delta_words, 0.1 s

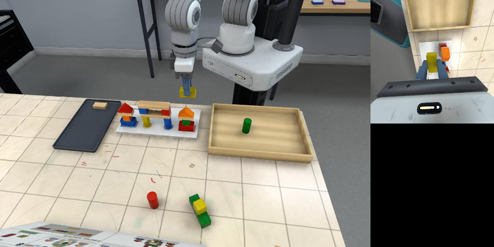R -11 422 575, 1 100 0, -13 0 -99, 24. Base. Camera 566, -3 71 71, 100 4 0

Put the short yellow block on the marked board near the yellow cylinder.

R left 51 down 16 away 22 tipleft 1 close 24 B500500500
